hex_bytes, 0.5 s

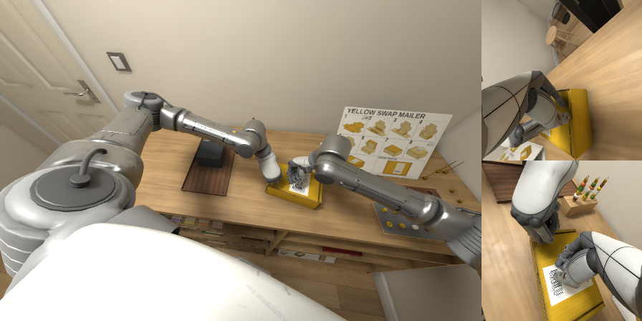R 224 579 337, 5 95 -30, -41 30 86, 10, tips 16 37 134, 25 63 135, 7 62 135, -11 65 131. L 136 579 367, 36 87 32, -31 -21 93, 6, tips 16 -34 134, 17 -65 135, 7 -47 80, -11 -43 71. Base. Head 26 52. Camera 667, 0 79 62, 100 0 0

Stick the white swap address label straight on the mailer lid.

5E8939755800800800D8F80080080080080080080780F801800800800803804801800800800E858008008007FE7DB802800800800800800800800800800800800
